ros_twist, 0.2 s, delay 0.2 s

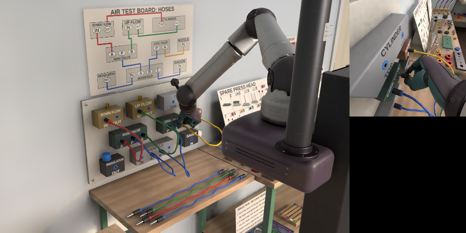R 627 -142 1050, 58 11 -81, -1 -99 -14, 0, tips 10 37 123, 16 60 126, 7 45 63, -10 43 56, -22 42 51. Base. Camera -405 790 1604, 71 -61 -35, -66 -76 0

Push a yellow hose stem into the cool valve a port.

twist: {linear: {x: 0.009, y: 0.000, z: -0.005}, angular: {x: 0.00, y: 0.00, z: 0.00}}
gripper: {position: 0.000}
thumb: {thumb_x: 0.000, thumb_y: 0.000, thumb_z: 0.000}
index: {index_x: 0.000, index_y: 0.000, index_z: 0.000}
middle: {middle_x: 0.000, middle_y: 0.000, middle_z: 0.000}
ring: {ring_x: 0.000, ring_y: 0.000, ring_z: 0.000}
little: {little_x: 0.000, little_y: 0.000, little_z: 0.000}
cmd_vel: {linear: {x: 0.000, y: 0.000}, angular: {z: 0.00}}
